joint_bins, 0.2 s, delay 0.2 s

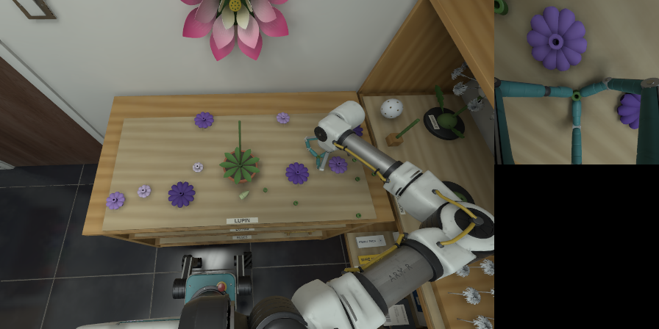R joints 107 71 -115 104 89 -74 -74, 557 -460 749, 0 0 -100, -28 96 0, 12, tips 0 -13 167, 11 6 167, -11 6 167. Torso joints 247. Base. Camera 175 -148 1587, 40 -3 -91, -4 -100 2

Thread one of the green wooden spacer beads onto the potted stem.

138 129 137 135 135 111 137 13 128 128 128 128 128 128 128 128 128 128 128 128 128
